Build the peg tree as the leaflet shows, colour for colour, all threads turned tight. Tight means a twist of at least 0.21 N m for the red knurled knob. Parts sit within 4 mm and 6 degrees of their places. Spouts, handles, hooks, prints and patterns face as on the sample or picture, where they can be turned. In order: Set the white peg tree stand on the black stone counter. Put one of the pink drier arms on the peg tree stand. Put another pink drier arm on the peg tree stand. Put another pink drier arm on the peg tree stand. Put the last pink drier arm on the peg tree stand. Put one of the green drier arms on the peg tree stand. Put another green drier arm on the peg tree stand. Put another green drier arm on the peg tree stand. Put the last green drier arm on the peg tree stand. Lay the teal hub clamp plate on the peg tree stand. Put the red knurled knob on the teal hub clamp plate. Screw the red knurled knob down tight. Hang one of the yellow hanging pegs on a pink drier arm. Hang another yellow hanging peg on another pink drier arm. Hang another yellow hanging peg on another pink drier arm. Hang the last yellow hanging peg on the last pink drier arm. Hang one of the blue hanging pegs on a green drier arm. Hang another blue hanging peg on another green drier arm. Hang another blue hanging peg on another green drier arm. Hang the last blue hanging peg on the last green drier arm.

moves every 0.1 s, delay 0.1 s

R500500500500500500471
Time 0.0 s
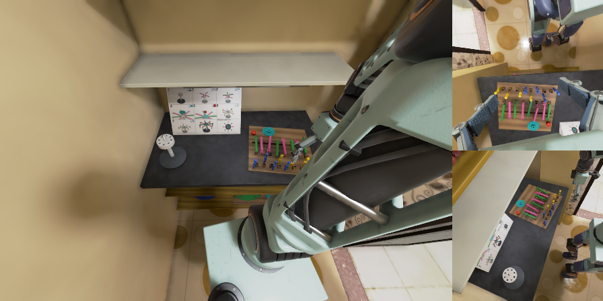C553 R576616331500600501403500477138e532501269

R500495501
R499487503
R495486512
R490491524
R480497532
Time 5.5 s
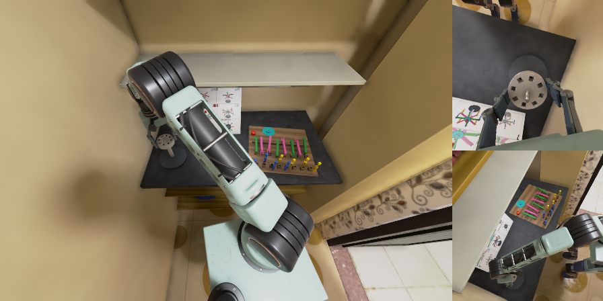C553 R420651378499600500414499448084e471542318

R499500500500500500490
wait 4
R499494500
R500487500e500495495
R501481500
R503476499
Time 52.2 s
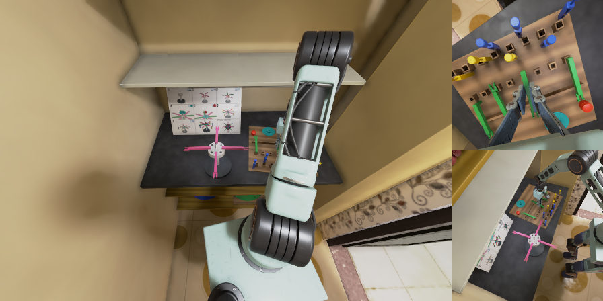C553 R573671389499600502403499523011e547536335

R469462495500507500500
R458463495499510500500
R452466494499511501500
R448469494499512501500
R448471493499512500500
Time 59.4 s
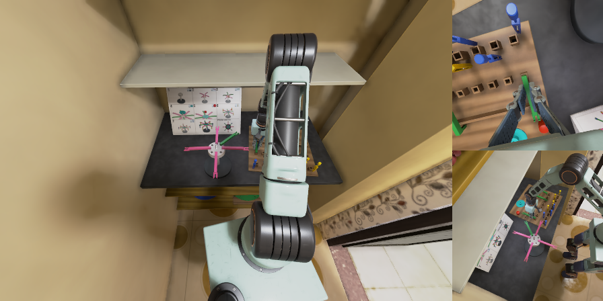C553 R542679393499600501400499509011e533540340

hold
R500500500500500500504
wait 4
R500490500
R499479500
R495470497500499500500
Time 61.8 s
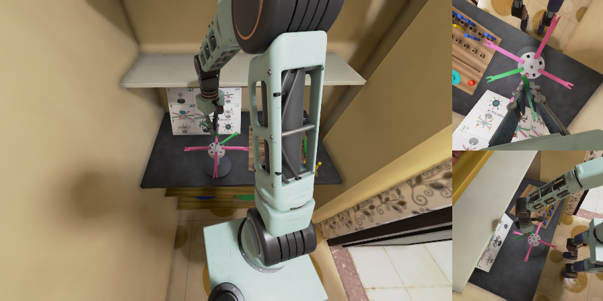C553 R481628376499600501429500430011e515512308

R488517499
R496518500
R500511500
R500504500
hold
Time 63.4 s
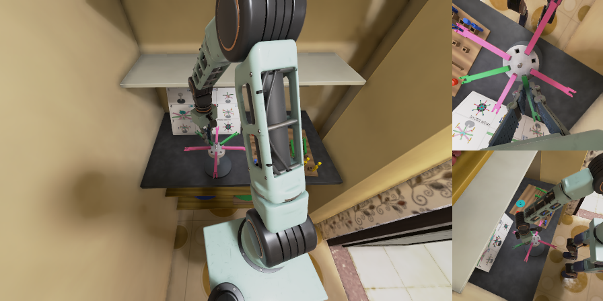C553 R476644375499600501430500428011e510518316

hold
R500500500500500500512
hold
hold
hold
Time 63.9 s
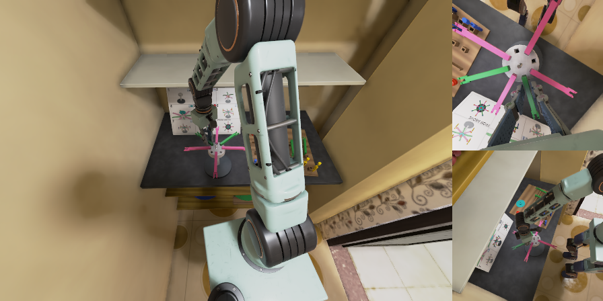C553 R476644375499600501430500428023e510518316

hold
hold
R500490500
R502481500500500500505
R513482501500501500500
R526488503500502500500
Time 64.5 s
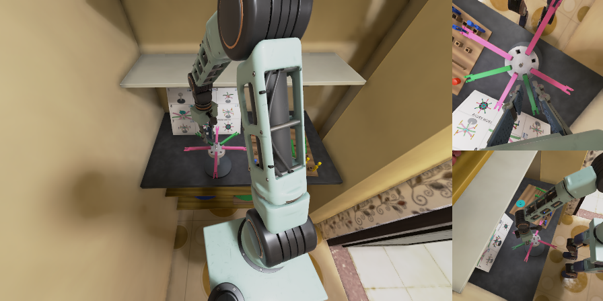C553 R477639375499600501430500428028e511516314

R542495506500506500500
R554500507500509500500
R560504508499512500500
R562505508499514500500
R563506508500515500500
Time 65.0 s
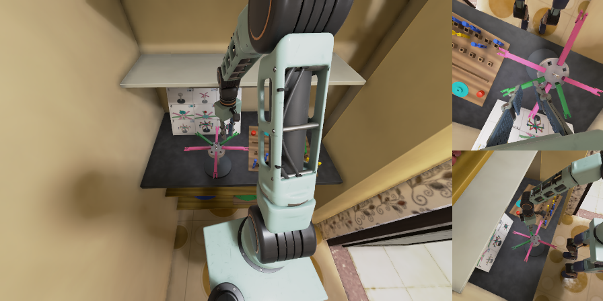C553 R503638379499600501420499440028e519514312

R562507508500515500500
R562508508499515499500
R563509508499515499500
R561509508500515500500
R562510508500515500500
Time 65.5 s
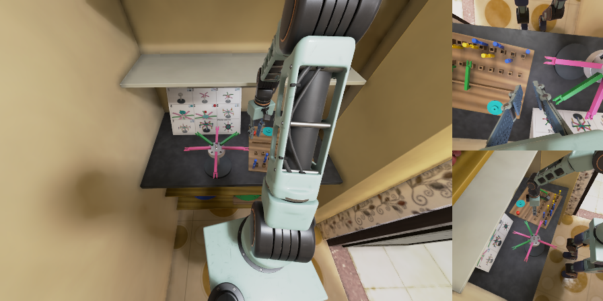C553 R537642384498600500406498466028e531516316

R561511508500515499500
R560512508500515499500
R562514508500515499500
R561516507500515499500
R558521507500515499500
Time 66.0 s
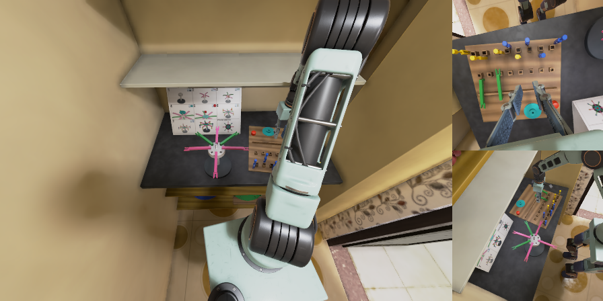C553 R571649389498600500400498494028e544524324

R553526507500513499500
R547534505500511499500
R536537504501507499500
R521533502501504499500
R508524501
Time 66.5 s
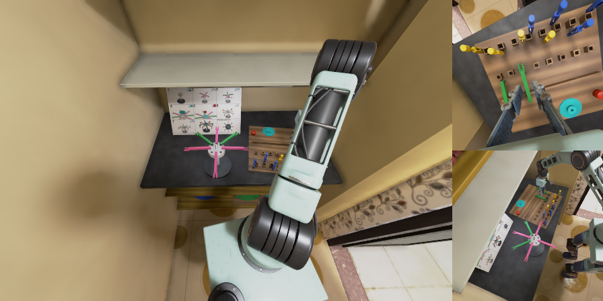C553 R596667392498600499401498514028e559543335

R501514501
hold
hold
hold
R500505500
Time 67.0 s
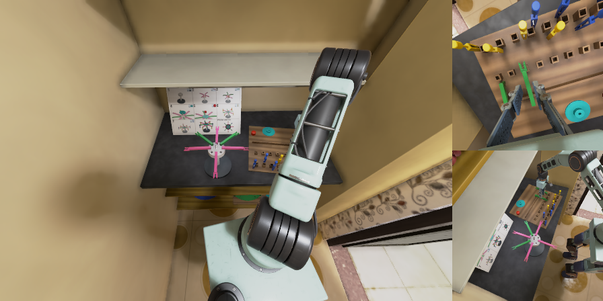C553 R597671392499600500401499514028e560545336

R500511501501500500500
R500513501
R500512500
R499510500
R499508500
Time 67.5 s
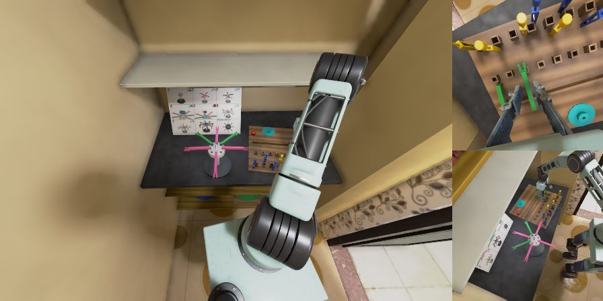C553 R597676392499600501401499514028e561548337

R500506501
R500504501
R500502500
hold
R500500500500499500479
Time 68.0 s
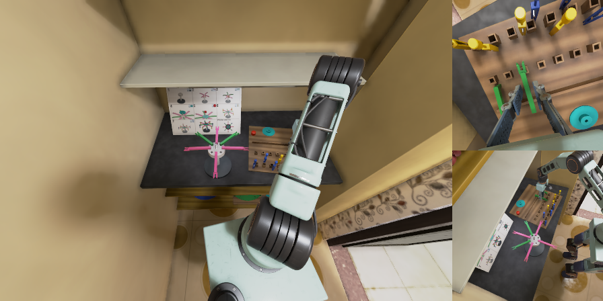C553 R596679393499600501401499515028e562549338

hold
hold
hold
hold
hold
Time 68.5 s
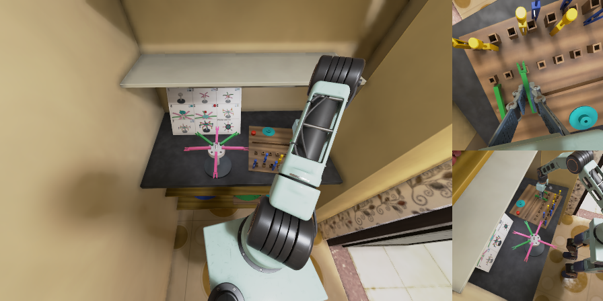C553 R596678393499600501401499514011e562549338

hold
R500500499500500500504
hold
hold
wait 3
R500490500
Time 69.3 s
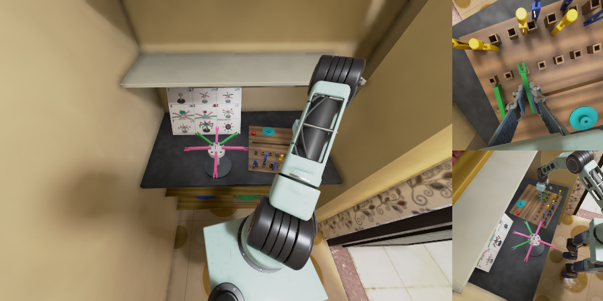C553 R596678393499600501401499514011e562549338

R500479500
R499469500
R495465498
R483464494500497500500
R470466489500494500500
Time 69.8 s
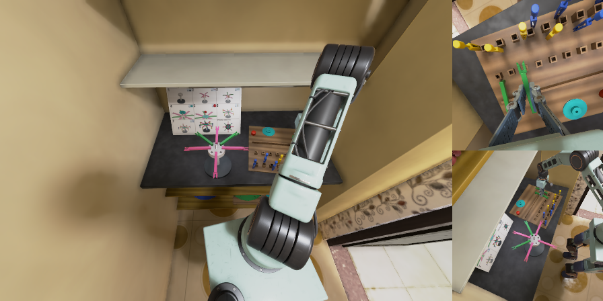C553 R596666392499600501401499514011e559541334

R459469485500490500500
R452472482499486501500
R449474481499484501500
R448476482499483500500
R447478481499483500500
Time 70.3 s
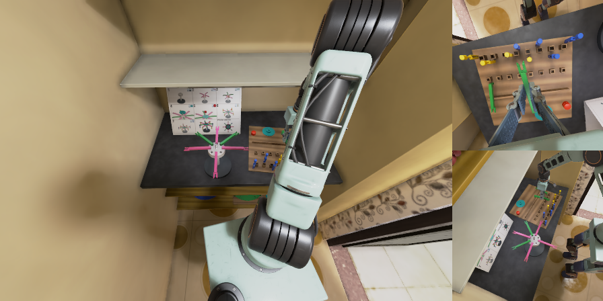C553 R574650384499600502400499493011e547523322

R447479481499484501500
R447479481499484501500
R448480480500484501500
R446481479500483501500
R448482478499484501500
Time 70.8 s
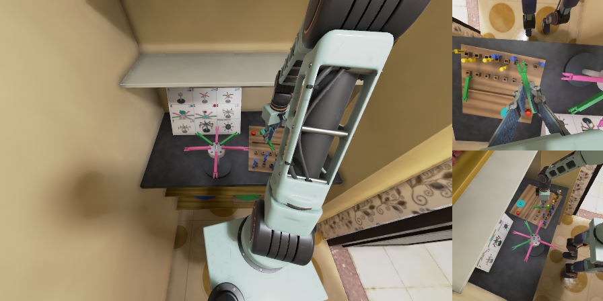C553 R545638373499600502407500462011e534511306

R447484477499484500500
R448487476500484500500
R449491472500485501500
R452496469499486501500
R460503471499490501500
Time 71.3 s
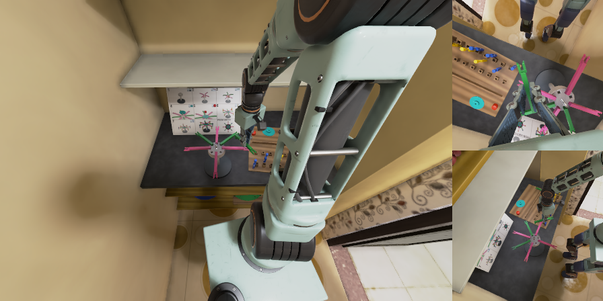C553 R514630357500600502425501434011e525504288

R470509477499495501500
R483514486499498501500
R493515495500499501500
R498510499
R500503500500500500500
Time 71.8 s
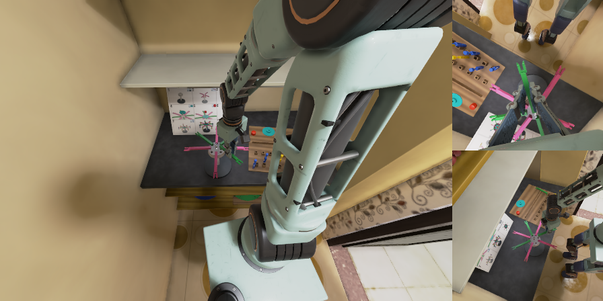C553 R503635348499600501430500429011e523504288

hold
hold
R500506502
R500511503499500499500
R500511502
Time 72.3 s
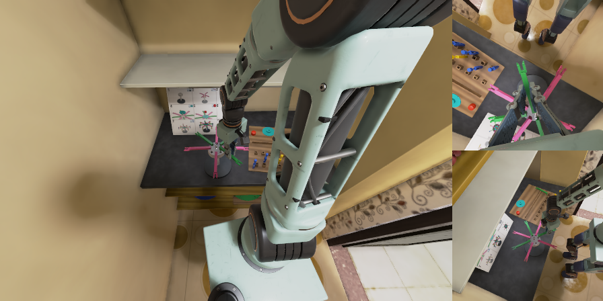C553 R503637349499600501430500429011e523504290

R500509501
R501508500
R500508500
R500508500
R500507500
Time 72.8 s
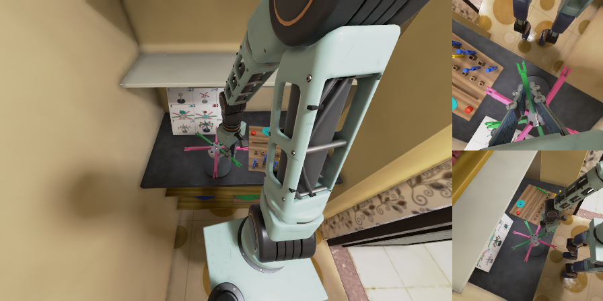C553 R503642349500600500430500428011e522506295

R500504500
hold
R500500500
hold
R500500500500500500512
hold
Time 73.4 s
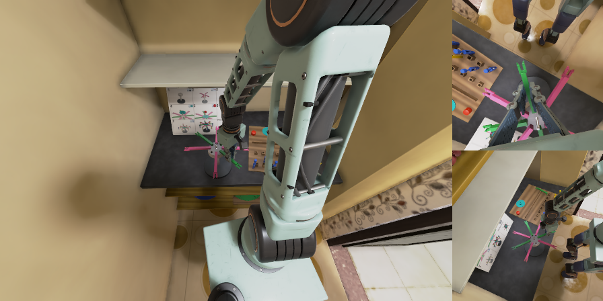C553 R503644349500600500430500429011e522506297

hold
hold
hold
hold
R500491500
R502482501
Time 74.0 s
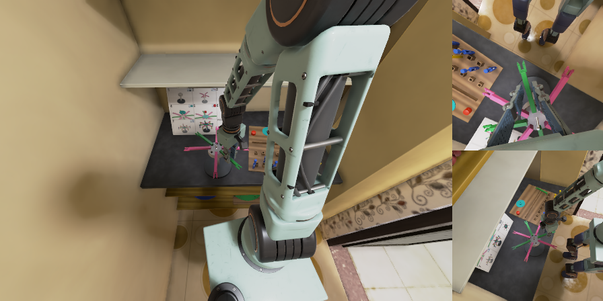C553 R503644349500600500430500429023e522506297

R510481503500501500500
R520485507500502500505
R535491513500505500500
R547495518500508500500
R553499520499512500500
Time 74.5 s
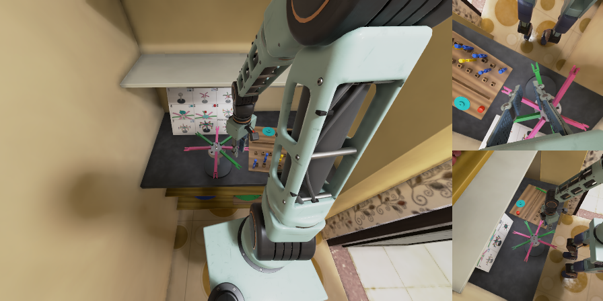C553 R517636355499600501425500434028e526505292

R555501521500515500500
R555502521500515499500
R555503521500515499500
R555505521501515499500
R555507521501515499500
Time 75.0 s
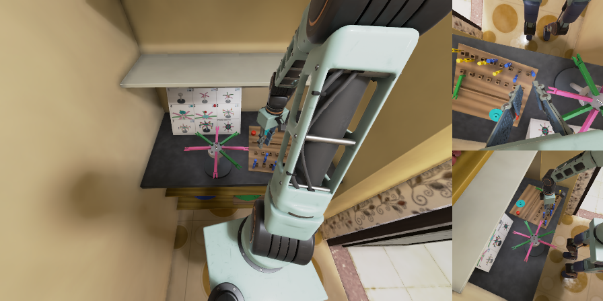C553 R544637366499600500411499455028e533508300

R555509521501516499500
R554511521500516500500
R553513521500515500500
R554514522501515499500
R553517522501516499500
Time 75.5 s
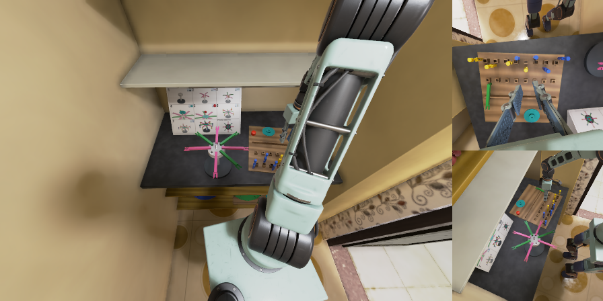C553 R577643379498600500401499485028e547519317

R552519521501516499500
R552522521501515499500
R549523521501515499500
R549525521501515499500
R545527520501512499500
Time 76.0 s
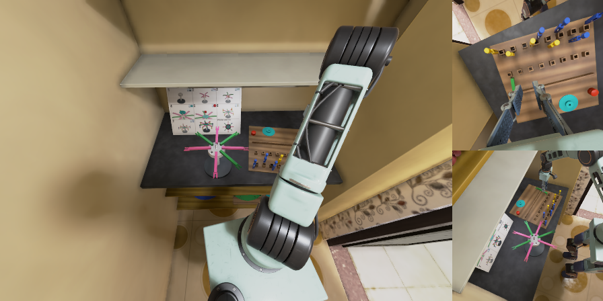C553 R602654389498600501401498512028e558534328

R535528515501509499500
R523527510501505499500
R511524506501502499500
R503521503
R499513501
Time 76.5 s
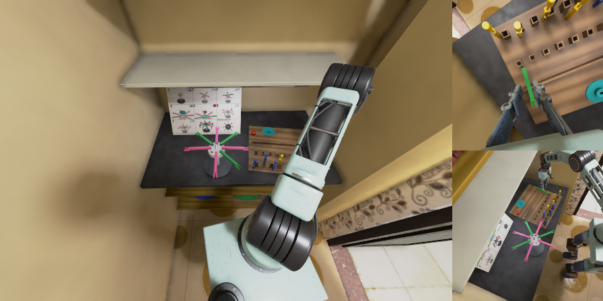C553 R616669395499600501403498524028e569554337

hold
hold
hold
R500506500
R500512500
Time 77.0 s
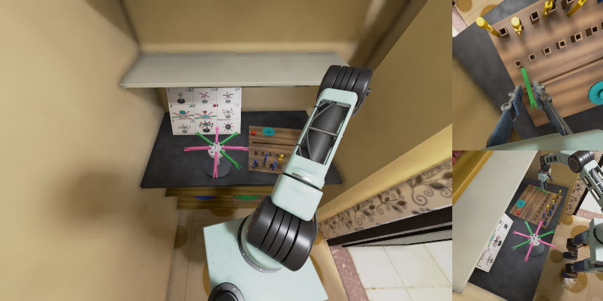C553 R616671396499600502403499524028e569555337

R500515500
R501513500500501500500
R500511500
R500509500500500500500
R500506500
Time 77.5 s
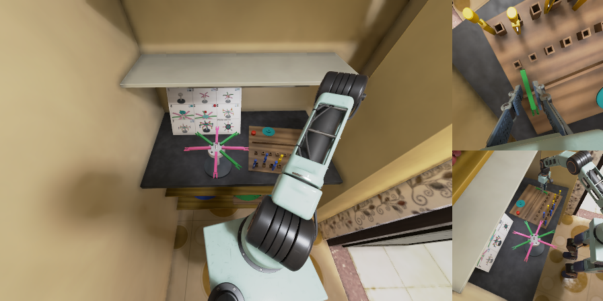C553 R616677395499600501403499525028e570558338

R500504500
hold
hold
R500500500500500500479
hold
hold
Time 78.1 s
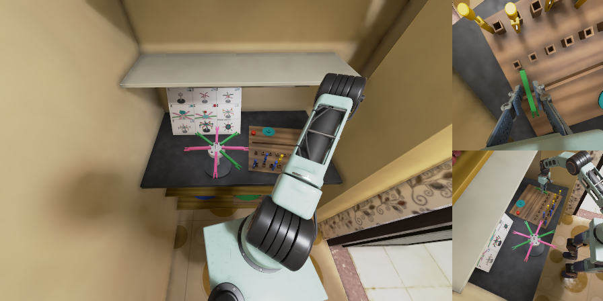C553 R616679396499600501403499525028e571560339

hold
hold
hold
hold
R500500500500500500504
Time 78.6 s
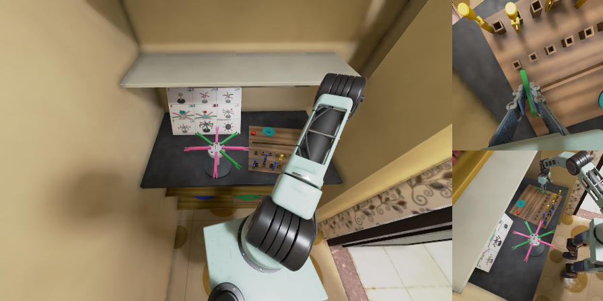C553 R616679396499600501403499525011e571560339

hold
hold
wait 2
R500489500
R498479499
R491473497500499500500
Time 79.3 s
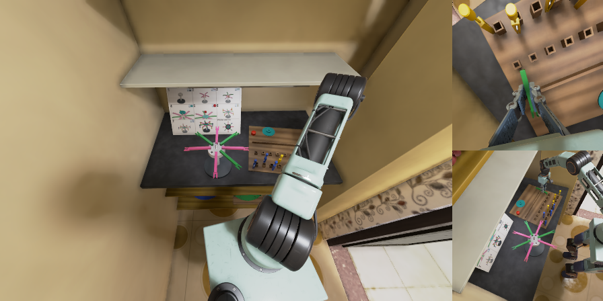C553 R616677395499600501403499525011e570559338

R481473495500496500500
R466473492499490500500
R454474488499483500500
R448476488500475501500
R447477487499470501500
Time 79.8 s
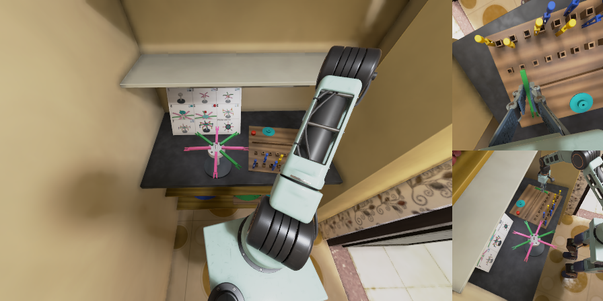C553 R602663392500600502400500509011e561541333

R446479487499468501500
R445480487499468501500
R446481487499468500500
R445481487499468500500
R445482487499468501500
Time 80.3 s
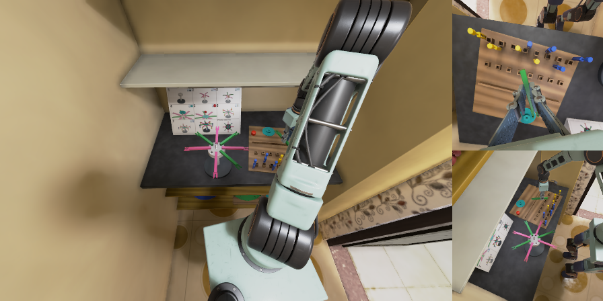C553 R572651384500600502412500452011e549524322

R445482487500468501500
R447482487500468501500
R446482487499468500500
R446483487499468500500
R445484486499468501500
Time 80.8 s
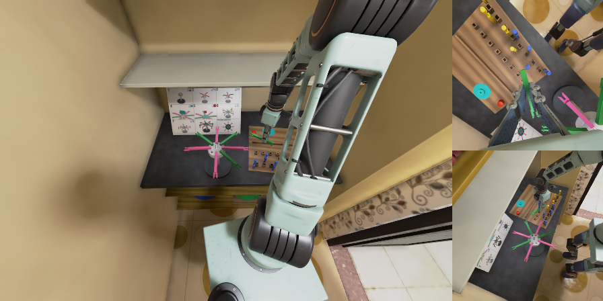C553 R539640376500600501462501408011e537512308

R446484485499468501500
R446485485500468501500
R445485485500468501500
R444486483500468500500
R445488483499468500500
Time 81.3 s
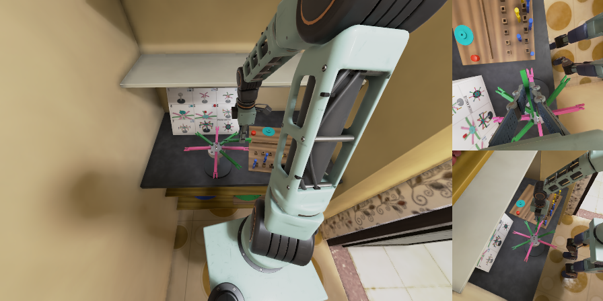C553 R513633368499600501516501401011e531508301

R445491481499468501500
R445494480500472501500
R446497479500476501500
R455504482500484500500
R469512488499492500500
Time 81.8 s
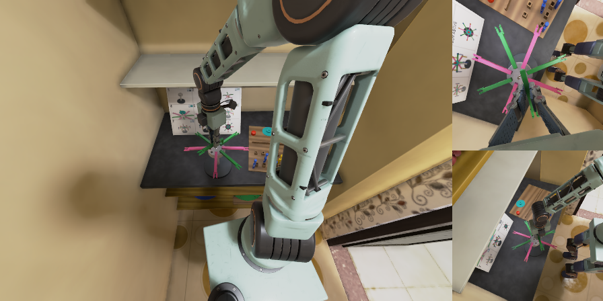C553 R483628357500600501566501425011e524507298

R484518494499497501500
R494520498500499501500
R500513500
hold
hold
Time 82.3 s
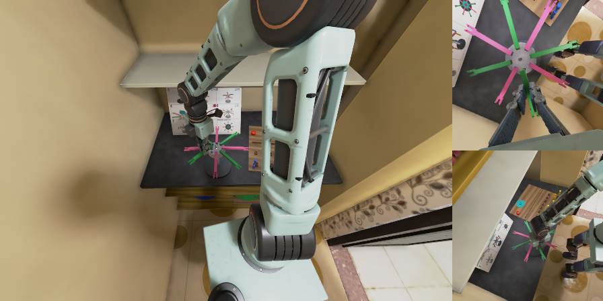C553 R474636353499600500571501430011e520509304

hold
R499505499501499500500
R498511497
R498512497
R500510499500500499500
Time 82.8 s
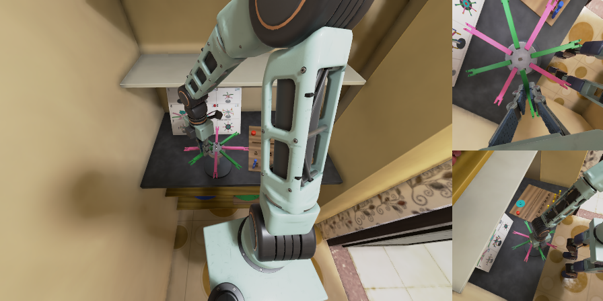C553 R474638352499600501572501431011e520510305

R501509500
R500508500
R500508500
R500508500
R500505500
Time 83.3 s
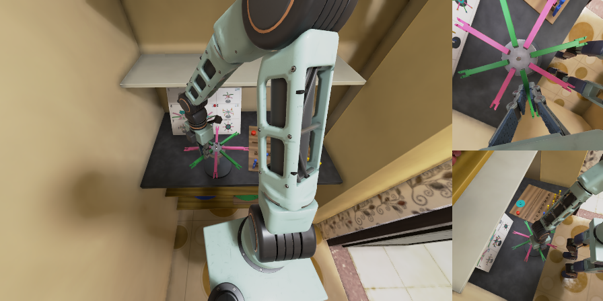C553 R474643352500600501572501431011e518512308

hold
hold
R500500500500500500512
hold
hold
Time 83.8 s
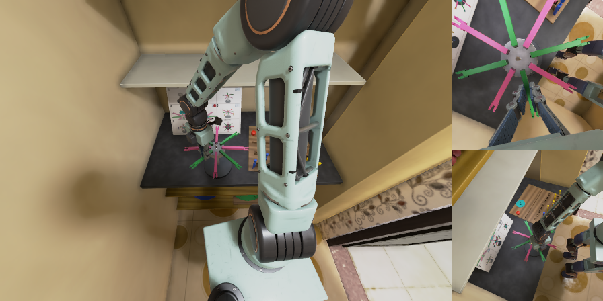C553 R474644352500600501572501430014e518512309

hold
hold
hold
R500490500
R501480501500500500525
R506477505501501501500
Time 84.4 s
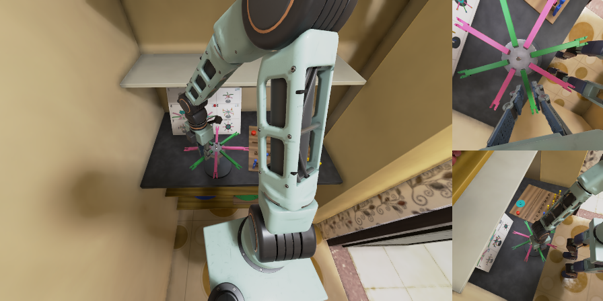C553 R474640352500600502572501430023e519510306

R514481510501503501500
R527488520501507502500
R538495528502512504500
R546501533503517506500
R548505535504521508500
